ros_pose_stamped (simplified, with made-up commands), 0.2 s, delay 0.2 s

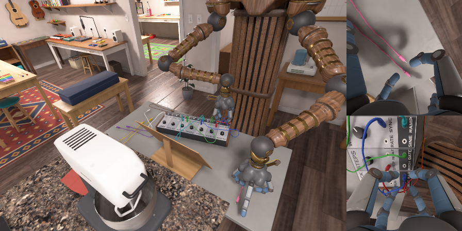R 385 -24 104, 0 1 -100, -85 53 0, 47, tips 0 -33 179, 33 0 179, 0 34 179, -36 0 179. L 774 282 59, 0 0 -100, -10 99 0, 44, tips 0 32 163, 146 0 158, 0 -32 163, -146 0 157. Base. Camera 1343 325 879, -62 -51 -59, -58 81 -9
right_pose: {position: {x: 0.3845, y: -0.0238, z: 0.1040}, orientation: {x: -0.486, y: 0.874, z: 0.002, w: 0.002}}
right_gripper: {position: 0.0471}
right_thumb: {thumb_x: 0.0000, thumb_y: -0.0330, thumb_z: 0.1788}
right_index: {index_x: 0.0332, index_y: -0.0001, index_z: 0.1789}
right_middle: {middle_x: -0.0001, middle_y: 0.0337, middle_z: 0.1791}
right_ring: {ring_x: -0.0356, ring_y: 0.0003, ring_z: 0.1794}
left_pose: {position: {x: 0.7742, y: 0.2823, z: 0.0587}, orientation: {x: -0.051, y: 0.999, z: 0.001, w: 0.001}}
left_gripper: {position: 0.0442}
left_thumb: {thumb_x: 0.0000, thumb_y: 0.0317, thumb_z: 0.1627}
left_index: {index_x: 0.1458, index_y: 0.0001, index_z: 0.1576}
left_middle: {middle_x: 0.0000, middle_y: -0.0321, middle_z: 0.1628}
left_ring: {ring_x: -0.1462, ring_y: -0.0001, ring_z: 0.1575}
base: {forward: 0.0000, left: 0.0000, turn_left: 0.000}

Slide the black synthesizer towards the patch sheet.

right_pose: {position: {x: 0.3848, y: -0.0239, z: 0.1798}, orientation: {x: -0.486, y: 0.874, z: 0.002, w: 0.001}}
right_gripper: {position: 0.0463}
right_thumb: {thumb_x: 0.0000, thumb_y: -0.0334, thumb_z: 0.1789}
right_index: {index_x: 0.0336, index_y: 0.0003, index_z: 0.1793}
right_middle: {middle_x: -0.0002, middle_y: 0.0334, middle_z: 0.1791}
right_ring: {ring_x: -0.0340, ring_y: 0.0008, ring_z: 0.1788}
left_pose: {position: {x: 0.7743, y: 0.2825, z: 0.0586}, orientation: {x: -0.051, y: 0.999, z: 0.001, w: 0.002}}
left_gripper: {position: 0.0436}
left_thumb: {thumb_x: 0.0000, thumb_y: 0.0310, thumb_z: 0.1622}
left_index: {index_x: 0.1465, index_y: 0.0001, index_z: 0.1576}
left_middle: {middle_x: 0.0000, middle_y: -0.0323, middle_z: 0.1634}
left_ring: {ring_x: -0.1456, ring_y: -0.0001, ring_z: 0.1578}
base: {forward: -0.0001, left: 0.0000, turn_left: 0.000}
